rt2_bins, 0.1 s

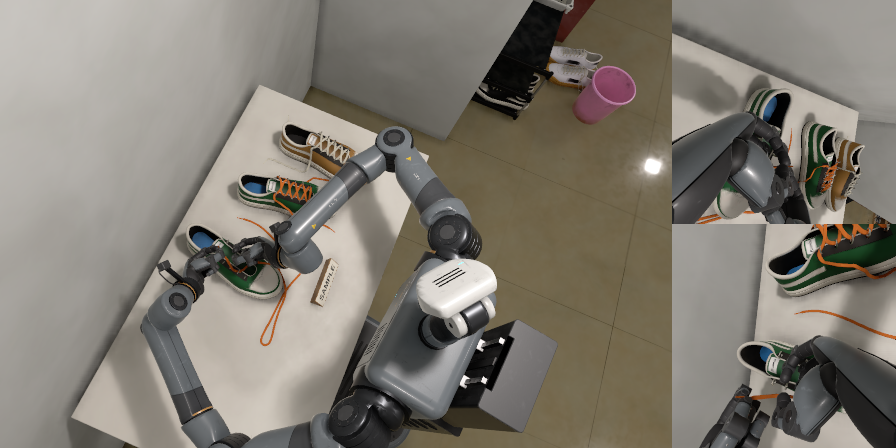R 534 10 141, 67 69 -27, 27 -57 -78, 4, tips 18 32 108, 25 61 109, 6 44 75, -13 40 66. L 560 17 175, -30 -94 -13, -53 5 85, 0, tips 17 -39 108, 24 -50 109, 6 -45 64, -14 -42 56. Base. Camera 238 274 1452, 8 -35 -93, -86 -50 11

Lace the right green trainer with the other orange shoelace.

0 131 131 127 128 128 128 244 128 128 128 128 128 128 128 128 128 128 128 128 128 128 128 128 128 128 255 128 128 128 128 128 128 128 128 128 128 128 128 128 128 128
